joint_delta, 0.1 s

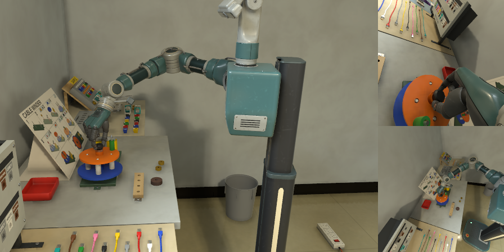R joints 97 36 -112 90 114 -36 -28, 580 -12 952, 2 4 -100, 36 93 5, 15, tips 17 25 124, 15 65 125, 7 45 63, -10 43 56, -22 42 51. Torso joints 709. Base. Camera 134 1171 1456, 8 -94 -32, -99 -10 3

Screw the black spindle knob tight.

R501499500498500500503485t509528490i504476491m500500500r500500500l500500500 B500500500
